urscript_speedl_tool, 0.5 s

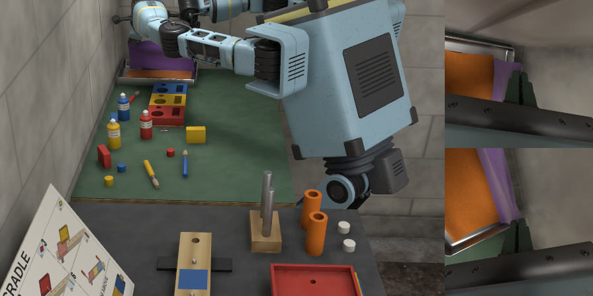R -110 769 2104, -5 84 54, 1 -54 84, 2. L -312 769 2104, -26 79 56, 8 -56 83, 3. Base. Camera 898, 2 50 86, 100 -3 0

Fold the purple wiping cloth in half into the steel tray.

speedl(in_tool([0.002, -0.038, -0.015, 0.06, 0.05, 0.02]), a=5) # right
rq_move(255) # right
speedl(in_tool([0.004, -0.037, -0.013, 0.08, -0.05, -0.01]), a=5) # left
rq_move(242) # left
set_base([0.000, 0.000, 0.000])
